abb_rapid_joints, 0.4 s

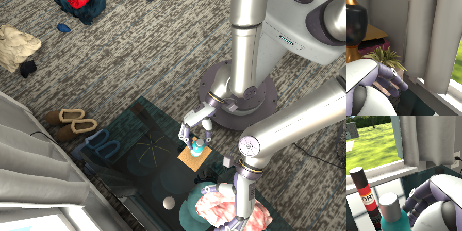R joints -31 82 84 46 -44 21, 601 120 654, 39 57 -73, 83 -56 0, 35, tips 17 25 137, 25 77 139, 5 75 138, -14 70 134. L joints 3 60 77 65 -35 -8, 723 291 745, 61 -24 -76, -37 -93 0, 90, tips 16 2 137, 27 -104 138, 6 -105 138, -17 -105 134. Camera 781 188 1412, -23 -25 -94, -74 68 0
T_ROB_R: MoveAbsJ [-31.2,82.0,84.3,45.6,-44.0,20.7], vmax, fine, tool0;
T_ROB_R: g_MoveTo 34.7;
T_ROB_R: Set_thumb [16.9,24.8,136.6];
T_ROB_R: Set_index [24.8,77.2,138.6];
T_ROB_R: Set_middle [5.5,74.9,137.8];
T_ROB_R: Set_ring [-13.5,70.4,134.0];
T_ROB_L: MoveAbsJ [2.9,60.3,77.0,64.8,-34.5,-7.8], vmax, fine, tool0;
T_ROB_L: g_MoveTo 89.9;
T_ROB_L: Set_thumb [16.2,1.9,137.0];
T_ROB_L: Set_index [27.4,-104.4,138.1];
T_ROB_L: Set_middle [5.5,-104.7,137.7];
T_ROB_L: Set_ring [-16.6,-104.6,134.2];

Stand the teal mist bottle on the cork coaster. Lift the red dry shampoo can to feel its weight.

T_ROB_R: MoveAbsJ [-31.0,82.8,84.0,44.5,-44.1,21.3], vmax, fine, tool0;
T_ROB_R: g_MoveTo 19.6;
T_ROB_R: Set_thumb [18.7,40.4,133.2];
T_ROB_R: Set_index [23.9,65.8,136.0];
T_ROB_R: Set_middle [5.5,70.8,136.2];
T_ROB_R: Set_ring [-13.7,70.7,134.0];
T_ROB_L: MoveAbsJ [2.9,60.3,76.9,64.9,-34.6,-7.8], vmax, fine, tool0;
T_ROB_L: g_MoveTo 89.7;
T_ROB_L: Set_thumb [16.2,2.0,137.0];
T_ROB_L: Set_index [27.1,-104.6,138.1];
T_ROB_L: Set_ring [-16.3,-104.8,134.2];
